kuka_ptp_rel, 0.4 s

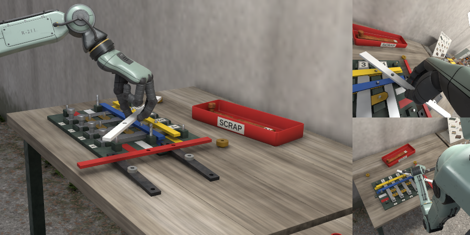R joints 21 -2 104 -21 -69 34, 514 -226 82, 3 -2 -100, 59 -80 3, 14, tips 20 39 148, 30 72 149, 8 72 149, -14 51 68. Torso joints 827. Base. Camera -262 -1365 501, 59 75 -30, 78 -62 1

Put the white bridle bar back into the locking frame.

PTP_REL {A1 -2.30, A2 -2.47, A3 2.59, A4 8.61, A5 4.04, A6 -14.63}
GRIP(0.0)
